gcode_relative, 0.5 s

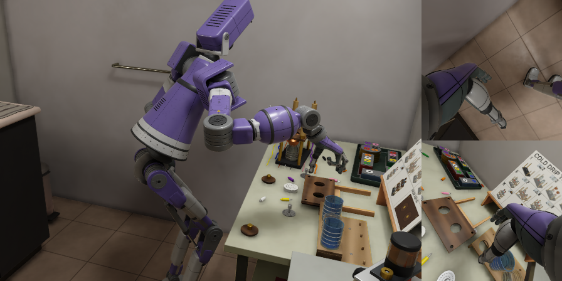R 313 -535 945, 0 0 -100, 97 -25 0, 87, tips 15 -4 124, 24 97 125, 6 97 125, -10 40 66. L 17 365 485, -53 -61 -59, -30 -52 80, 96, tips 15 12 123, 21 -106 124, 4 -106 125, -13 -107 122. Base. Camera -553 -1482 1512, 38 85 -37, 92 -39 5

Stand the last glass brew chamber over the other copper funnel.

T1 G91 G1 X-53.1 Y-105.1 Z-22.0 A0.1 B-0.1 C5.1 S86.8
